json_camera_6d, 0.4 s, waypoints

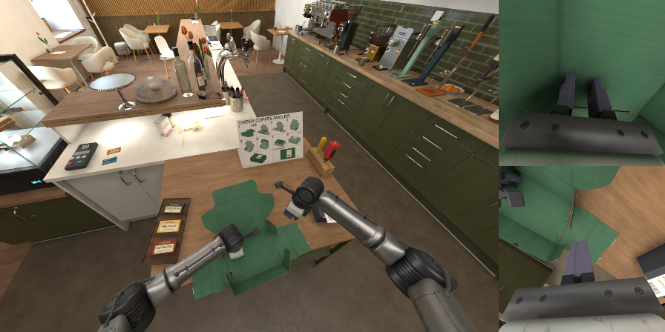R 161 196 682, -25 66 71, 52 -52 68, 0. L -56 374 737, 5 65 76, 31 71 -63, 22. Base. Head -4 49. Camera 1716, 0 -66 -75
{"right": {"position": [0.161, 0.196, 0.682], "rotation": [-0.818, -0.534, 0.214, 0.519, -0.524, 0.675], "gripper": 0.000}, "left": {"position": [-0.056, 0.374, 0.737], "rotation": [0.948, -0.271, 0.165, 0.313, 0.714, -0.626], "gripper": 0.022}, "base": [0.000, 0.000, 0.000], "head": [-0.074, 0.848]}

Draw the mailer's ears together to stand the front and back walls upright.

{"right": {"position": [0.161, 0.229, 0.695], "rotation": [-0.618, -0.689, 0.378, 0.745, -0.361, 0.561], "gripper": 0.000}, "left": {"position": [-0.055, 0.380, 0.741], "rotation": [0.949, -0.274, 0.159, 0.311, 0.713, -0.629], "gripper": 0.022}, "base": [0.000, 0.000, 0.000], "head": [-0.073, 0.848]}
